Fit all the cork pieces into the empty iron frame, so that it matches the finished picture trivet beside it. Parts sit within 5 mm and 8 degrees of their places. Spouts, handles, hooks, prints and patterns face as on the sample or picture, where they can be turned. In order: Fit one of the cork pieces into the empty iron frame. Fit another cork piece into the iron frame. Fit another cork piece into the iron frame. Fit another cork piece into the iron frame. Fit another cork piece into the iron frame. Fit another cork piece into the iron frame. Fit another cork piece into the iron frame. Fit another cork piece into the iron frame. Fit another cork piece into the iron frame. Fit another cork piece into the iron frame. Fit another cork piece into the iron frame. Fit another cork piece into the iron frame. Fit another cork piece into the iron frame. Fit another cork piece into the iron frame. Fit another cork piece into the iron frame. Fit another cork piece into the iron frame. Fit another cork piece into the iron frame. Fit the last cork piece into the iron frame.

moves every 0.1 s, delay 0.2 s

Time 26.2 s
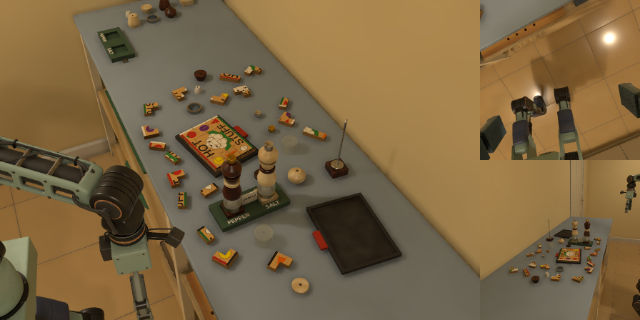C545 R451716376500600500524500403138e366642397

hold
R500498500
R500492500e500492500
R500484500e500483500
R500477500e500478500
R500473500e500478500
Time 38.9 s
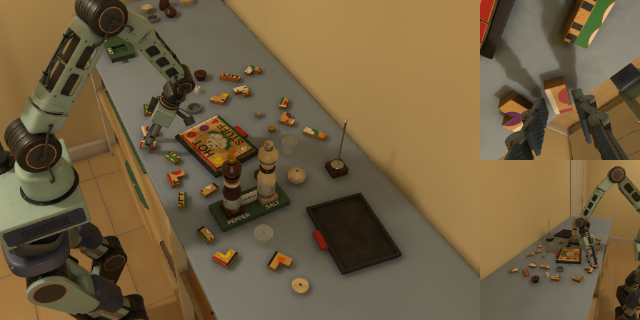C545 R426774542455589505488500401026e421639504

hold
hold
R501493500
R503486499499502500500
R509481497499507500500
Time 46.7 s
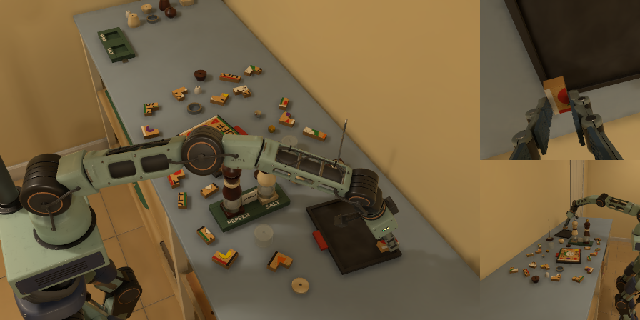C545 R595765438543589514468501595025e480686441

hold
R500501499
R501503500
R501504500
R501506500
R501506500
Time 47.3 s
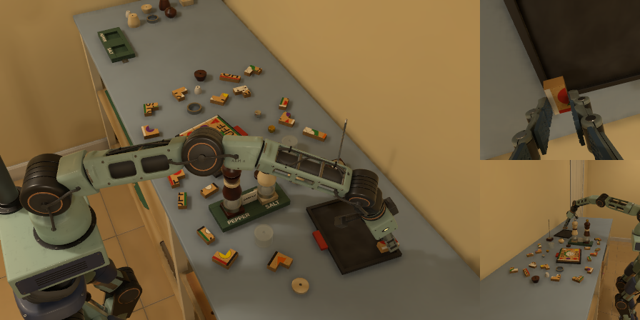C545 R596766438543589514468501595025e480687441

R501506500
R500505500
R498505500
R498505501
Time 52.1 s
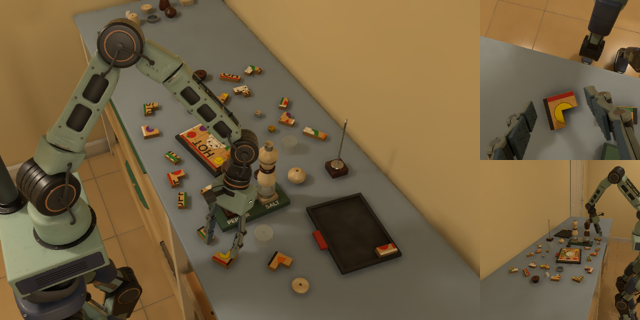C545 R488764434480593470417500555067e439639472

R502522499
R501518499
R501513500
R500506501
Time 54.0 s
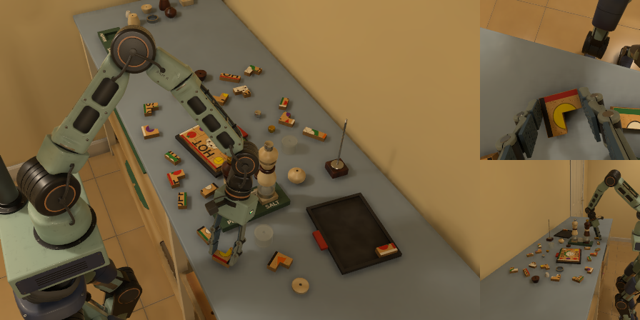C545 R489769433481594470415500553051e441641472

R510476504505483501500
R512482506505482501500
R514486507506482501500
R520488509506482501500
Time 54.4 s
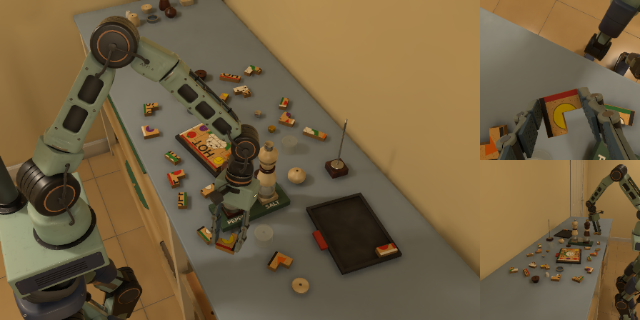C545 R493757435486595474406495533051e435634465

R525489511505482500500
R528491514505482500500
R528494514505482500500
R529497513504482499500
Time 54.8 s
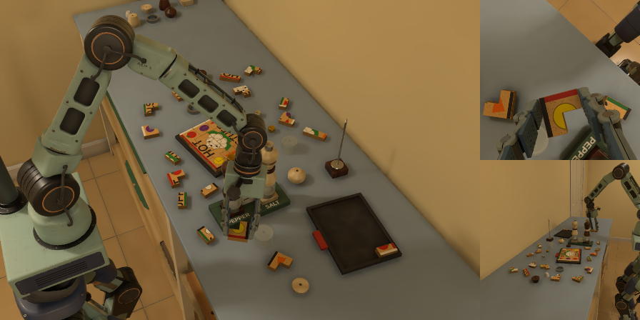C545 R502752439492597478400493506051e436633462

R530499514504482498500
R530499515504482498500
R529499514504481499500
R529500514504481498500
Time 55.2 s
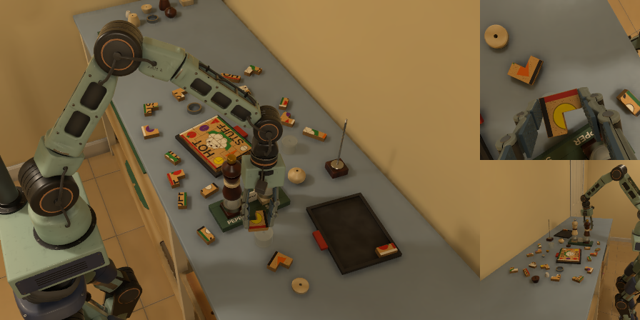C545 R516750446498599483403494475051e442636460

R530500514503482498500
R529500514502482498500
R530500514502481497500
R529500515503481497500
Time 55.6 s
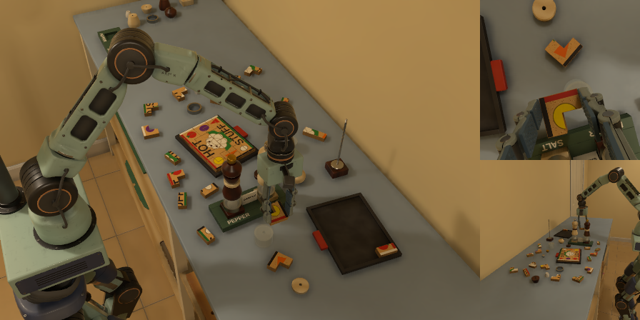C545 R527750451503599487412497452051e448640459

R529499514503481497500
R529500514502481497500
R529500514501481497500
R530500514501482496500
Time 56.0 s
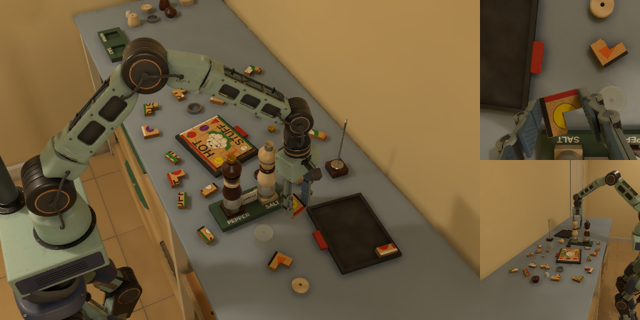C545 R540750457510599493430501429051e454645457

R530500514501482496500
R529500514501481496500
R529500514500481495500
R529500514500482495500
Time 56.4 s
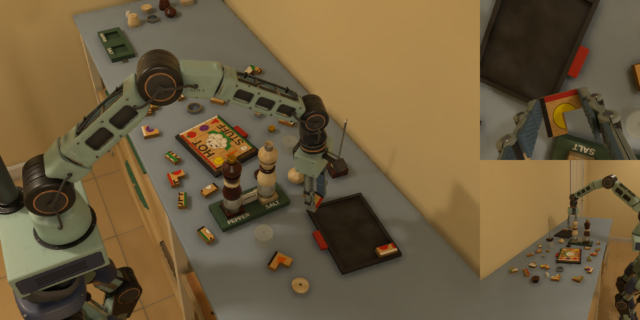C545 R553750464515599497453505412051e461652455

R529501514500482495500
R530504514499482495500
R529506515499482495500
R528509514499482495500
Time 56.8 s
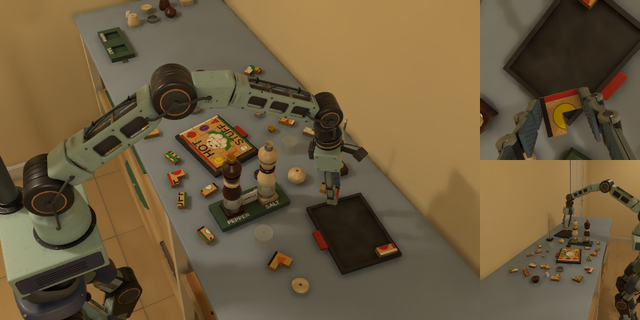C545 R565750469522598502479506402051e467661454

R527512513499482494500
R525517512499482494500
R522520511498482494500
R517520508498485494500
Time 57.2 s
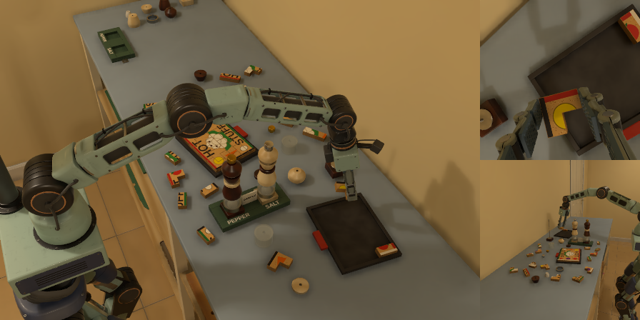C545 R577755476527596506507505400051e474674454

R512518506498488495500
R507513504499491496500
R505511502499494498500
R503505501500497499500
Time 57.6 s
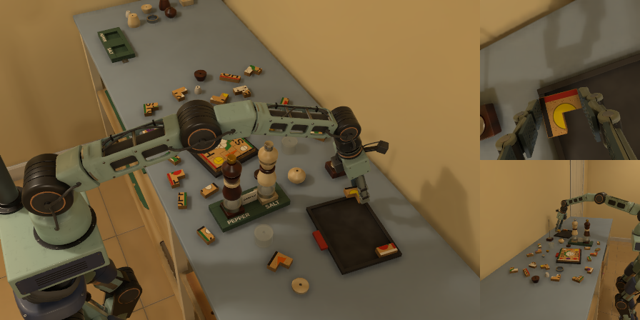C545 R584763479532594510528500404051e477682454

hold
hold
hold
hold
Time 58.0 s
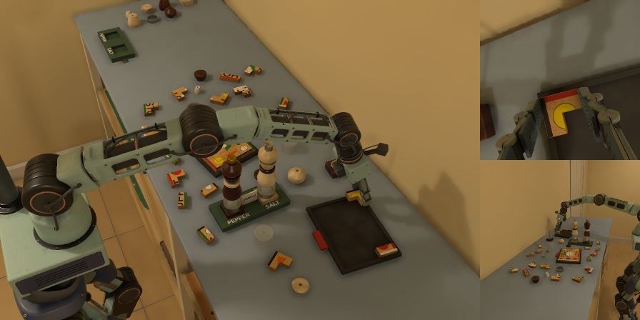C545 R585765479533594511532499405051e477683453

R500503500
R499505500
R499506500
R500505500
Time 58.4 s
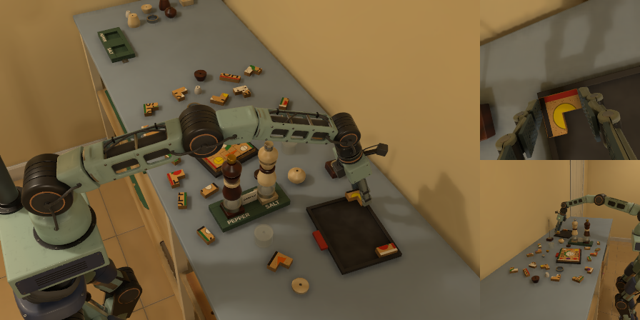C545 R585767479533594511532500405051e477683453

R500506500
R500506500
R500505499
R500505499
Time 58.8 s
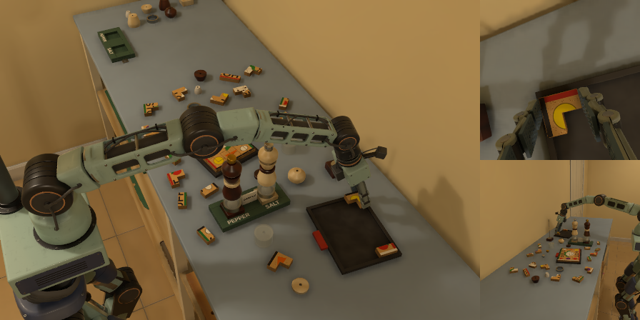C545 R585769479533594511532500405051e477684453

R500505499
R500505500
R500505501
R500504501
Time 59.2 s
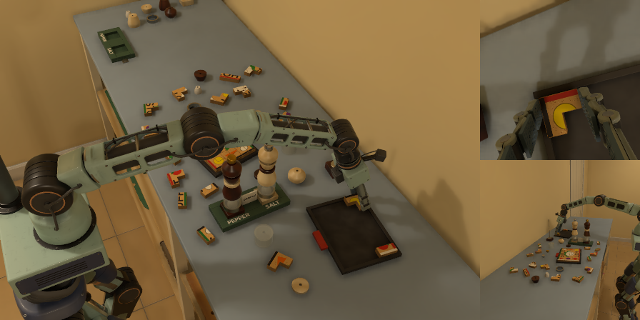C545 R585771479533594511532500405051e478685453

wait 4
R500500501
R499500502
hold
hold
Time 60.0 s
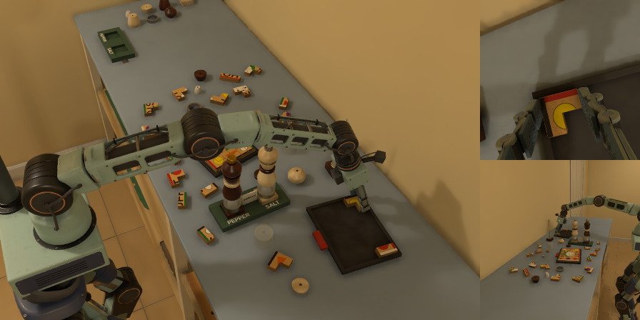C545 R585772479533594511532499405051e478686453

R499500502500500500510
R499500502500500500505
hold
hold
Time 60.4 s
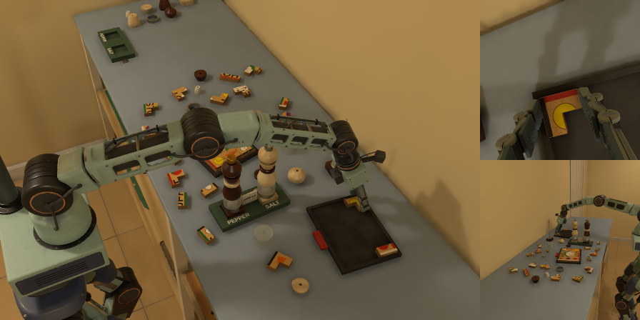C545 R585772479534594510532499405057e478685454

R500498500
R500492500
R498486501501501501500
R491486506504505502500
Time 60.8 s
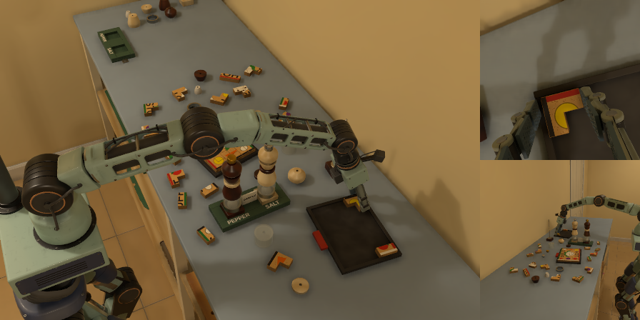C545 R585771479534594510532499405056e477685454

R485488512506510504500
R482490515508514506500
R481491516509515507486
R479492517508515507500
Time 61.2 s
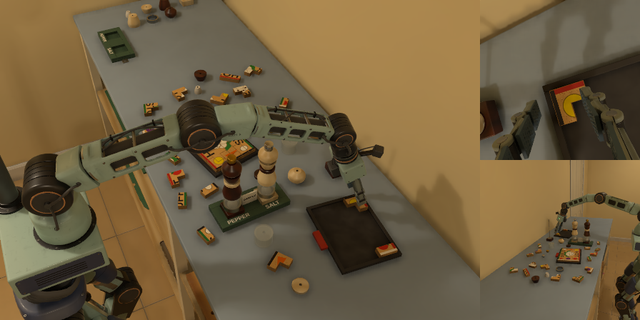C545 R580766483531594513522507403056e475677454

R477491521508515507500
R476490523508515508500
R476490524508515508500
R477491525508514508500
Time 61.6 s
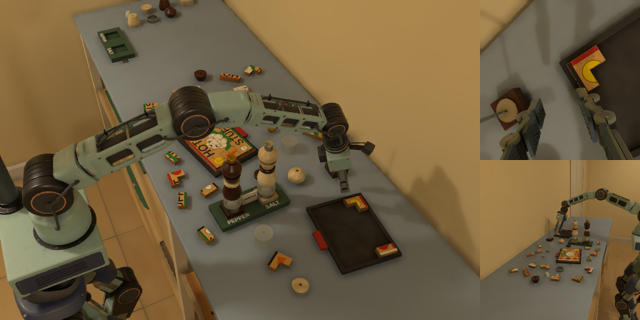C545 R571762491525595519497520402042e471669457

R478492526508514508500
R479493528508515509500
R480493529508515509500
R481494531508515508500
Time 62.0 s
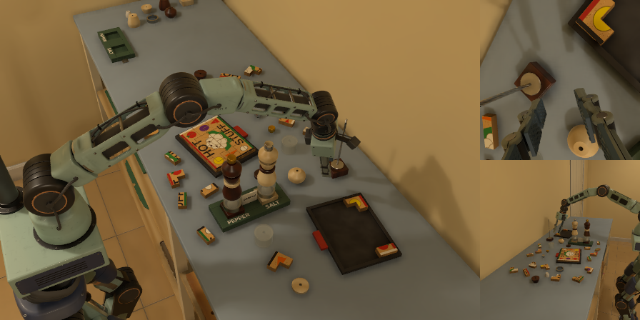C545 R561758502519595526473530409042e467664460

R483494531508515508500
R485495533508515508500
R487497534508515507500
R489498535508515507500
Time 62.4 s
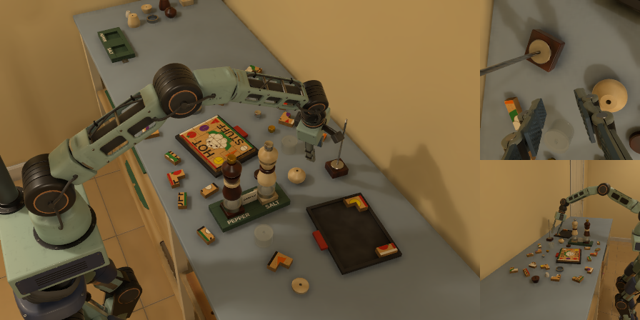C545 R553755518514593534446536424042e465662464

R490499535508515507500
R492500535508515508500
R493500536509514507500
R494501537509515507500
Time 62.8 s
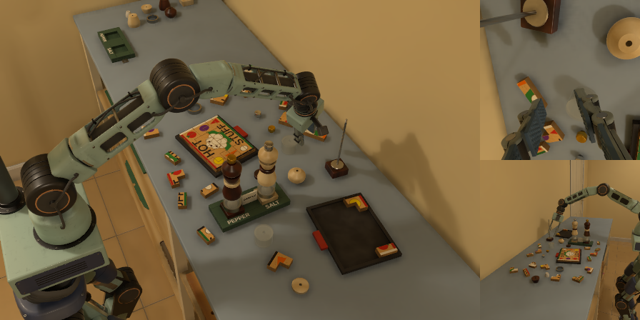C545 R548755533513590542427537443042e463664469

R494502536508515508500
R495503537508515508500
R495503537509515507500
R494504538509515507500
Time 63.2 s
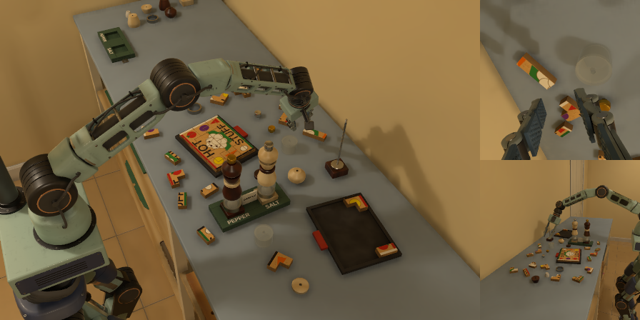C545 R546755547513586549414534462042e463668475

R494504537508515508500
R494506538508514508500
R494506538508514508500
R494507537508515509500
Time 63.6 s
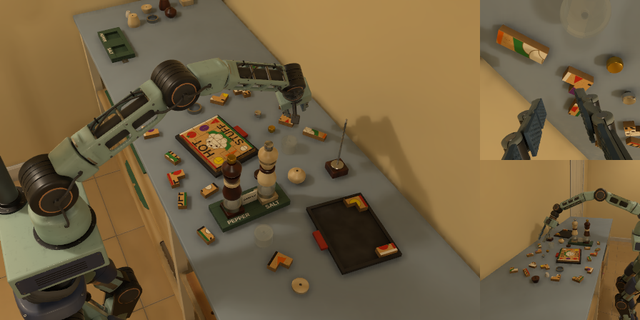C545 R544757563515582556404526487042e462674481

R493507537508515508500
R494507536509514508500
R494506535509513508500
R496506529507511507500
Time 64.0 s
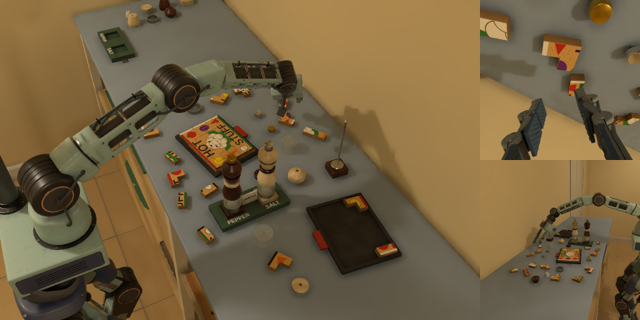C545 R540760582518576563402512514042e460681488

R497505523506509505500
R498503516505507503500
R498502511504505502500
R499501506502502501500
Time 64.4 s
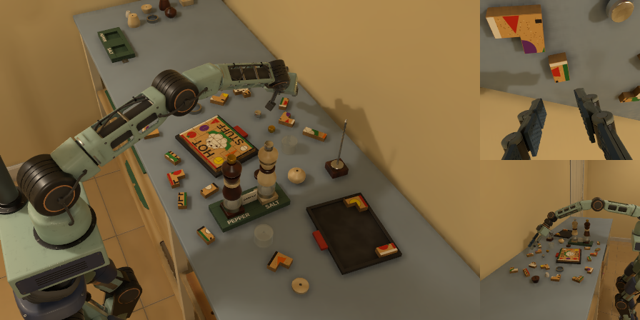C545 R539763592521572567404502528042e459688492

hold
R500500500
hold
hold
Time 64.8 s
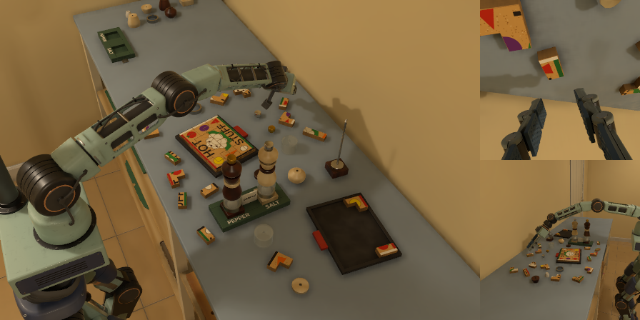C545 R539763594521571567405501530042e458688493

hold
R501500499
hold
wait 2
R500507500
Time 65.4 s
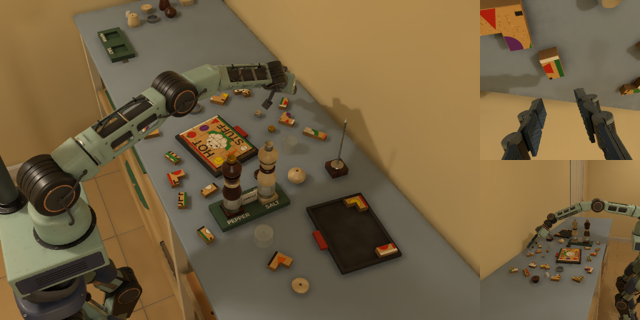C545 R539763594521571568405501530042e459688493

R500514500
R500521500
R500522500
R500519500
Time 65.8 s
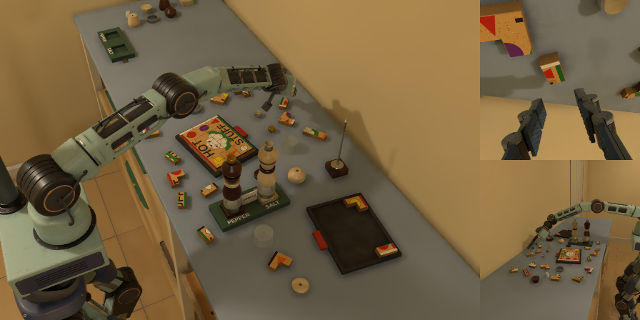C545 R539767594521571567404501530042e459692493

R500513500
R500506500
hold
hold
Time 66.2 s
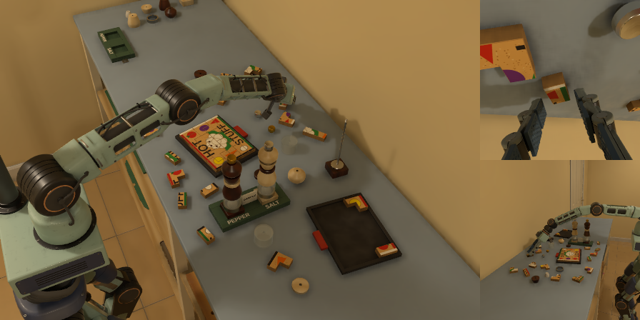C545 R538774594521571567404501530042e460696493

R500500500500500500478
hold
hold
hold
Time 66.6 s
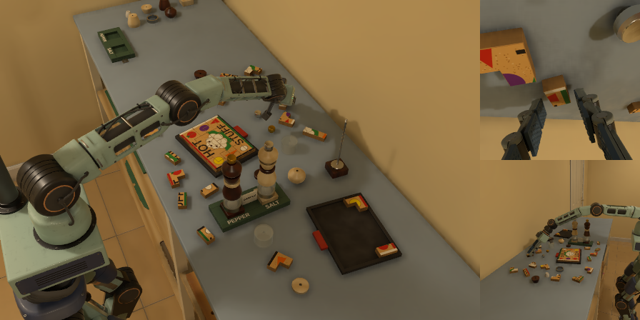C545 R539774594521571568404501530036e460696493

hold
hold
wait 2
R500494500
R500486500
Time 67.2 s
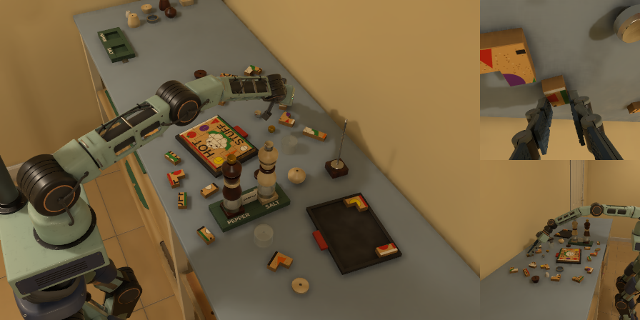C545 R539774594521571568404501530025e460696493

R500476499
R500473499
R500475500
R499483500
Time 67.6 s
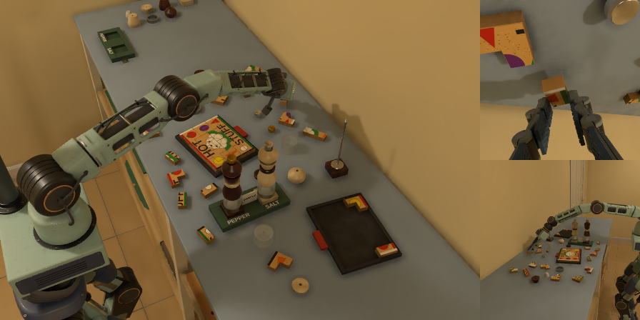C545 R539764593521570568405501530025e459690493

R500491500
hold
hold
hold
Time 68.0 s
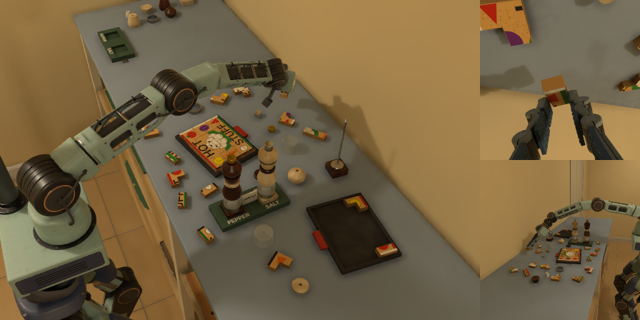C545 R539760593521571567404501530025e458687492

hold
B500498500
B500493500
B500486500
B500481500
B500476500
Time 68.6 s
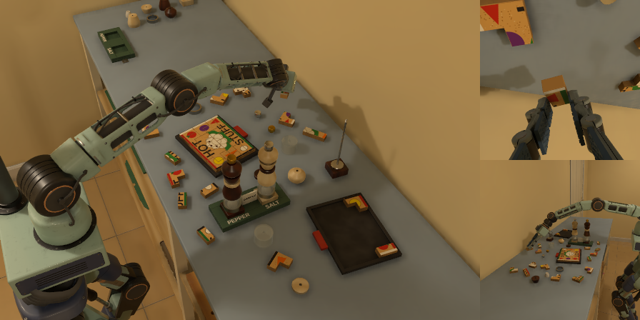C545 R539761592522571567405501530025e460687490

B500472500
B500469500
B500467499
B499465499
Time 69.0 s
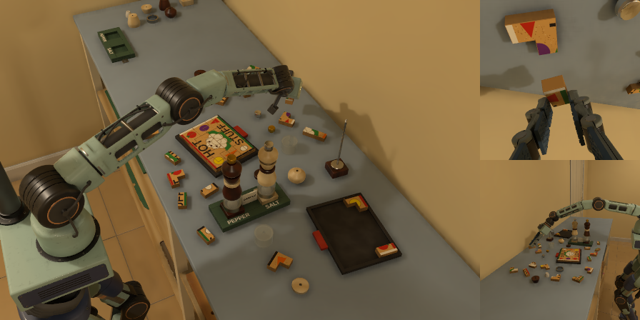C545 R544761582521571568405501530025e465687479

B499464500
B500464500
B500465500
B500466500
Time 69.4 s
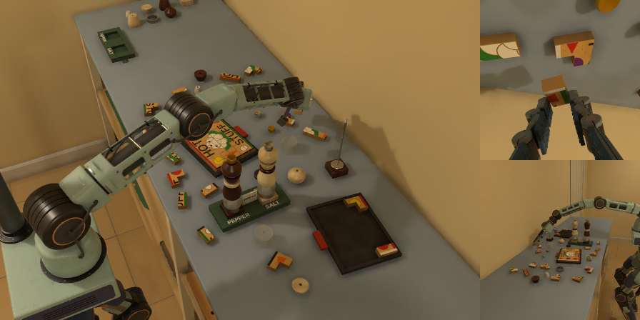C545 R551760568522570568405501530025e471687465

B500469500
B500472500
B500476500
B500480500
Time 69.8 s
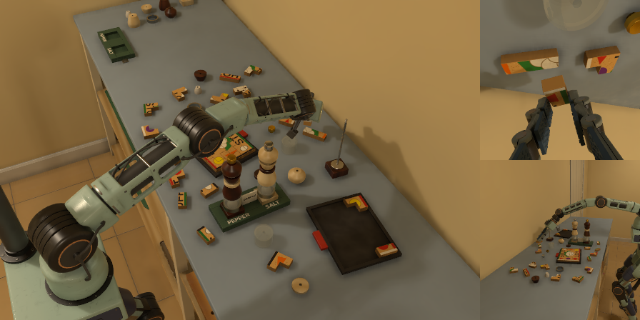C545 R557760555522570568405501530025e477687453

B500486499
B500491499
hold
hold
